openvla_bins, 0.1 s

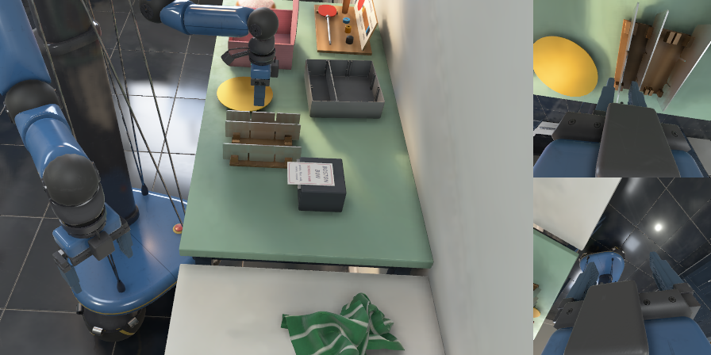R -292 156 894, -5 68 73, -70 50 -51, 94. L -20 -219 1390, -5 68 73, -2 73 -68, 28. Base. Camera 980, 5 -68 -73

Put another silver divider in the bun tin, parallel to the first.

128 128 128 128 128 128 255 130 132 132 126 128 128 46 128 128 128
